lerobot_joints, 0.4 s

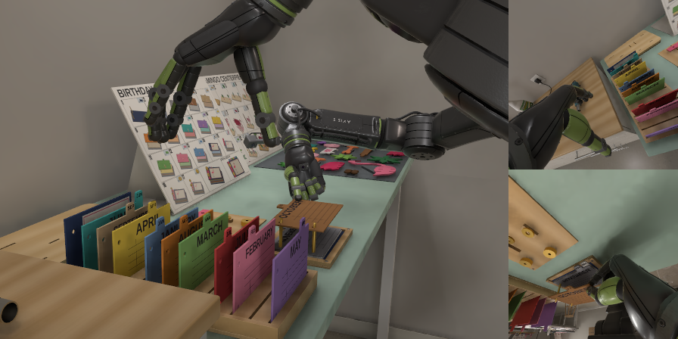R joints 53 48 -45 74 -71 104 -72, 457 -224 36, -24 96 -16, -22 -21 -95, 0, tips 15 41 123, 17 52 125, 7 45 63, -10 43 56, -22 42 51. L joints 113 60 -83 116 82 -88 56, 457 239 240, 0 0 -100, -100 0 0, 96, tips 15 12 123, 21 -106 124, 4 -106 125, -13 -107 122, -28 -104 102. Torso joints 334. Base. Camera 261 763 331, 27 -93 -23, -96 -29 2
{"right_j1.pos": 52.6, "right_j2.pos": 48.3, "right_j3.pos": -44.6, "right_j4.pos": 74.4, "right_j5.pos": -71.2, "right_j6.pos": 104.1, "right_j7.pos": -72.1, "right_grip.pos": 0, "right_thumb_x.pos": 14.8, "right_thumb_y.pos": 41.1, "right_thumb_z.pos": 123.4, "right_index_x.pos": 17.1, "right_index_y.pos": 52.4, "right_index_z.pos": 125.4, "right_middle_x.pos": 6.7, "right_middle_y.pos": 44.9, "right_middle_z.pos": 62.7, "right_ring_x.pos": -10.4, "right_ring_y.pos": 42.8, "right_ring_z.pos": 55.7, "right_little_x.pos": -21.9, "right_little_y.pos": 41.7, "right_little_z.pos": 51.0, "left_j1.pos": 113.1, "left_j2.pos": 60.3, "left_j3.pos": -83.1, "left_j4.pos": 116.4, "left_j5.pos": 81.6, "left_j6.pos": -88.4, "left_j7.pos": 55.8, "left_grip.pos": 100, "left_thumb_x.pos": 15.1, "left_thumb_y.pos": 12.0, "left_thumb_z.pos": 123.1, "left_index_x.pos": 21.1, "left_index_y.pos": -105.6, "left_index_z.pos": 124.2, "left_middle_x.pos": 4.0, "left_middle_y.pos": -106.2, "left_middle_z.pos": 125.3, "left_ring_x.pos": -12.5, "left_ring_y.pos": -106.9, "left_ring_z.pos": 121.5, "left_little_x.pos": -28.1, "left_little_y.pos": -104.4, "left_little_z.pos": 102.2, "t1.pos": 333.9, "forward.pos": 0.0, "left.pos": 0.0, "turn_left.pos": 0.0}

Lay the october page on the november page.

{"right_j1.pos": 51.7, "right_j2.pos": 48.3, "right_j3.pos": -44.8, "right_j4.pos": 74.3, "right_j5.pos": -71.7, "right_j6.pos": 103.3, "right_j7.pos": -72.8, "right_grip.pos": 0, "right_thumb_x.pos": 22.8, "right_thumb_y.pos": 64.1, "right_thumb_z.pos": 112.4, "right_index_x.pos": 21.1, "right_index_y.pos": 28.9, "right_index_z.pos": 113.4, "right_middle_x.pos": 6.7, "right_middle_y.pos": 44.5, "right_middle_z.pos": 62.9, "right_ring_x.pos": -10.7, "right_ring_y.pos": 42.4, "right_ring_z.pos": 55.9, "right_little_x.pos": -21.5, "right_little_y.pos": 41.6, "right_little_z.pos": 51.1, "left_j1.pos": 113.1, "left_j2.pos": 60.3, "left_j3.pos": -83.1, "left_j4.pos": 116.4, "left_j5.pos": 81.6, "left_j6.pos": -88.4, "left_j7.pos": 55.8, "left_grip.pos": 100, "left_thumb_x.pos": 15.1, "left_thumb_y.pos": 12.0, "left_thumb_z.pos": 123.1, "left_index_x.pos": 21.1, "left_index_y.pos": -105.6, "left_index_z.pos": 124.2, "left_middle_x.pos": 4.0, "left_middle_y.pos": -106.2, "left_middle_z.pos": 125.3, "left_ring_x.pos": -12.5, "left_ring_y.pos": -106.9, "left_ring_z.pos": 121.5, "left_little_x.pos": -28.1, "left_little_y.pos": -104.4, "left_little_z.pos": 102.2, "t1.pos": 333.9, "forward.pos": -0.1, "left.pos": 0.2, "turn_left.pos": 0.0}
